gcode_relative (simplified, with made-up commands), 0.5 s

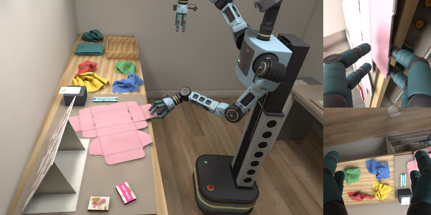R 459 -287 1240, 0 0 -100, 0 100 0, 112, tips 19 -66 131, 19 66 131, -19 66 131, -19 -66 131. L 583 81 838, 83 31 -47, -44 -16 -88, 18, tips 19 17 131, 19 -17 131, -19 -17 131, -19 18 131. Base. Camera 590 1228 1669, -4 -82 -57, -100 -1 8

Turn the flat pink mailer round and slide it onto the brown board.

T2 G91 G1 X-3.0 Y-1.0 Z3.6 A0.0 B0.0 C0.0 S0.0
T2 M100 (thumb) 0.0 -8.1 -0.9
T2 M100 (index) 0.0 6.8 -0.1
T2 M100 (middle) 0.0 6.7 -0.1
T2 M100 (ring) 0.0 -6.7 -0.1
